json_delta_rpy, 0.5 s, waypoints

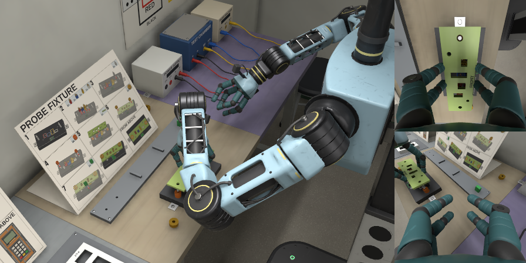R 455 -83 113, 53 63 -57, 77 -64 0, 25, tips 19 -20 131, 19 20 131, -19 21 131, -19 -21 131. L 425 150 73, 0 -1 -100, -100 0 0, 49, tips 19 32 130, 19 -33 131, -19 -33 131, -19 32 131. Base. Camera -65 999 1080, 36 -65 -67, -87 -49 0

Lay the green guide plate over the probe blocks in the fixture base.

{"right": {"position": {"x": 0.0, "y": -0.3, "z": -0.1}, "middle": {"middle_x": 0.0, "middle_y": -0.1, "middle_z": 0.0}, "ring": {"ring_x": 0.0, "ring_y": 0.0, "ring_z": 0.1}}, "left": {"position": {"x": 0.1, "y": 0.1, "z": -4.5}, "rotation": {"roll": 0.7, "pitch": -0.1, "yaw": 0.4}, "grip": 0.31, "thumb": {"thumb_x": 0.0, "thumb_y": -28.1, "thumb_z": -9.1}, "index": {"index_x": 0.0, "index_y": 42.9, "index_z": -18.7}, "middle": {"middle_x": 0.0, "middle_y": 42.9, "middle_z": -18.8}, "ring": {"ring_x": 0.0, "ring_y": -42.3, "ring_z": -18.5}}, "base": {"forward": -0.1, "left": 0.0, "turn_left": 0.0}}
